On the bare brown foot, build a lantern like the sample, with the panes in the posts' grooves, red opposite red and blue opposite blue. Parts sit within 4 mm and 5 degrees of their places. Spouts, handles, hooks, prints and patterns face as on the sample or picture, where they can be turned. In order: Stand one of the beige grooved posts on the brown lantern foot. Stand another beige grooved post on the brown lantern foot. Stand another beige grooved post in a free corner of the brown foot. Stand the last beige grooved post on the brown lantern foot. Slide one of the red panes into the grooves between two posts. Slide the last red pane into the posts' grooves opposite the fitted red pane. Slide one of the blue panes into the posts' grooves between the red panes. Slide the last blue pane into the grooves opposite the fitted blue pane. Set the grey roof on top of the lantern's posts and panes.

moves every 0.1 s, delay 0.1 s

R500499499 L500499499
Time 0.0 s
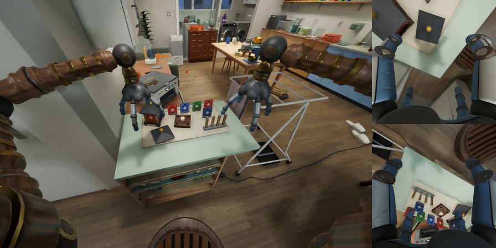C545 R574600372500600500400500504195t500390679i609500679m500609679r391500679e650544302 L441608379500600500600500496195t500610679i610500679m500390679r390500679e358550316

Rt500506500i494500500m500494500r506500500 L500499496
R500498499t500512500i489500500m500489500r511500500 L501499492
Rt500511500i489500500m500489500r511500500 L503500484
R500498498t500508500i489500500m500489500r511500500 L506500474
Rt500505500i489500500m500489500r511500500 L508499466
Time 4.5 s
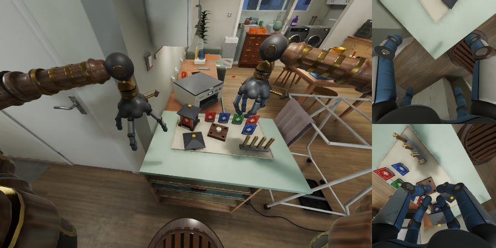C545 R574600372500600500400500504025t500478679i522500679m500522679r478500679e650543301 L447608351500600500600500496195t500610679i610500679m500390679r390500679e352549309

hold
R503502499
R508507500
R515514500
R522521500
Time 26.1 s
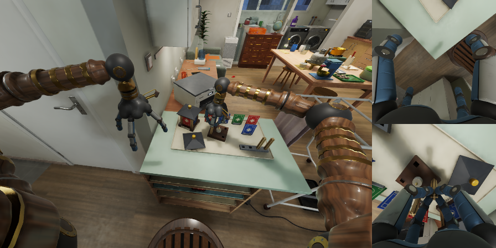C545 R546649401499600500408499540014t500484678i516500678m500517678r483500678e624573331 L447608351500600500600500496195t500610679i610500679m500390679r390500679e352549309

Rt500491501i510499501m500509501r490500501
Rt500494501i507500501m500506501r494500501
R500498499i502500501r498500501
R500494499
R500488499
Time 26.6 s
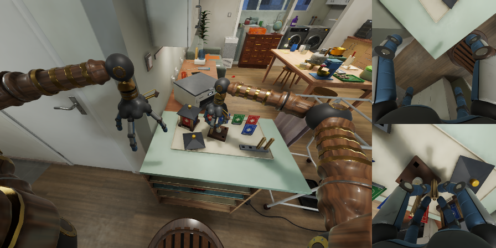C545 R546649401499600500408499540030t500475678i525500679m500525678r475500678e624573330 L447608351500600500600500496195t500610679i610500679m500390679r390500679e352549309

R501480499
R504476497500498500500t500502500i497500499m500498500r502500500e501486500
R515479492500497500500t500502499i495500498m500497499r504500499
R527484488500496500500t500509496i486500493m500487494r513500494
R537489484500494500500t500501500i499500500m500499500r501500500
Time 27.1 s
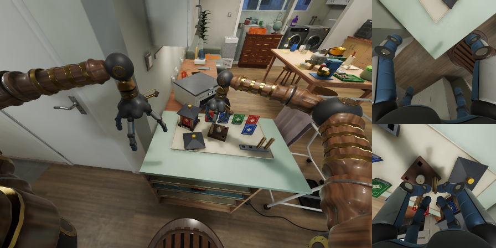C545 R549639400499600500407499537028t500476678i523500678m500524678r477500678e627566329 L447608351500600500600500496195t500610679i610500679m500390679r390500679e353549309

R544492481500492500500t500505498i493500496m500492496r508500496e530495474
R547492480500492500500t500497503i506500504m500505504r495500504
R547491480499492500500t500501499i498500499m500498499r502500499
R545492479499492500500t500497502i506500503m500505503r494500503e526498471
R545493480499492500500i504500502e524496471
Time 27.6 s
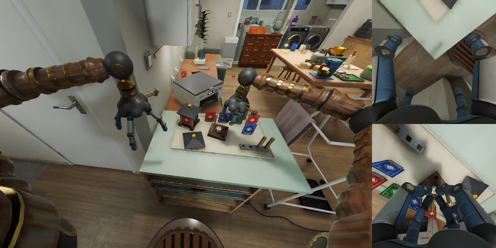C545 R572633391499600501403499524019t500480678i518500677m500519677r482500677e644563313 L447606351500600500600500496195t500610679i610500679m500390679r390500679e352548309

R546493480500492499500e523496469
R546493480500492499500e521498469
R545493480499492499500e520500468
R545491480500492500500e518498468
R545494480500492500500e516497468
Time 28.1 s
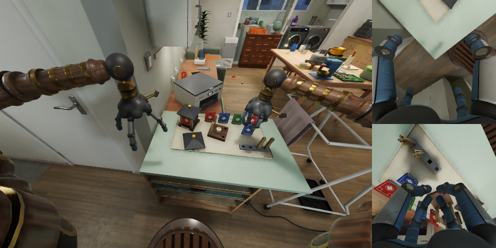C545 R598630380499600501400499508024t500478679i522500679m500522679r478500679e658563294 L447608351500600500600500496195t500610679i610500679m500390679r390500679e352549309

R544497481500493499500
R537503483499494499500
R528508487499495499500
R516512493500497499500
R505510497
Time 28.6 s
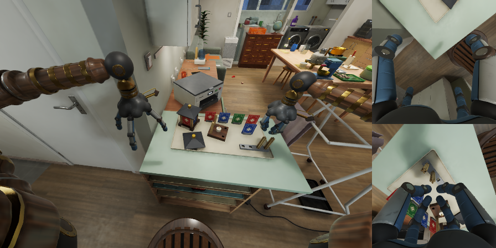C545 R619630371499600500400499495024t500478679i522500679m500522679r478500679e666563277 L447607351500600500600500496195t500610679i610500679m500390679r390500679e352548309

R499505499
hold
R499499499
R500499498500499500500
hold
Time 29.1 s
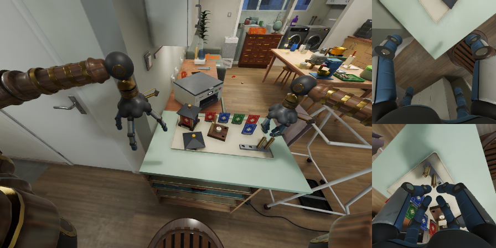C545 R621633371500600500400500494024t500478679i522500679m500522679r478500679e666565276 L447607351500600500600500496195t500610679i610500679m500390679r390500679e352548309

hold
hold
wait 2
R498499500
Re499496503
hold
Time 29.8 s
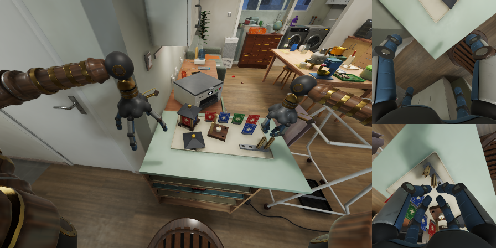C545 R621633371500600500400500493024t500478679i522500679m500522679r478500679e666565276 L447607351500600500600500496195t500610679i610500679m500390679r390500679e352548309

hold
hold
R499504499500501500500
R499510499500502500500
R499519500500503499500
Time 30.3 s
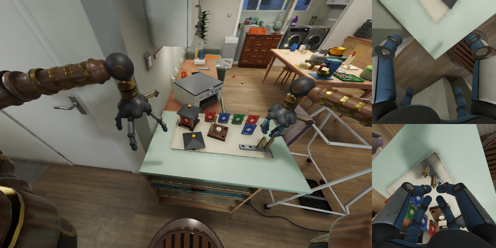C545 R621635371500600500400500494024t500478679i522500679m500522679r478500679e666565276 L447607351500600500600500496195t500610679i610500679m500390679r390500679e352549309

R499524500
R499523499500501500500
R499518499t500503500i498500500m500498500r503500500
R499513499t500505500i495500500m500496500r505500500
R499510499t500505500m500495500r505500500e499504502
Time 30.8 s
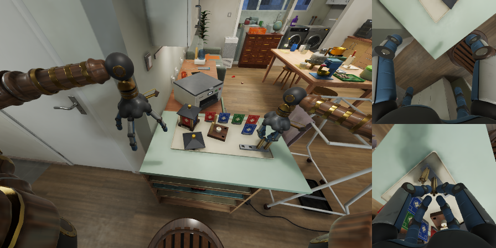C545 R620647371500600500400500497022t500480679i521500679m500521679r479500679e666572277 L447607351500600500600500496195t500610679i610500679m500390679r390500679e352549309

Rt500505500i495500500m500495500r505500500
R499500499t500505500i495500500m500495500r505500500
Rt500503500i495500500m500497500r506500500
Rt500505497i492500496m500492496r508500496
Rt500516490i477500485m500477485r523500485
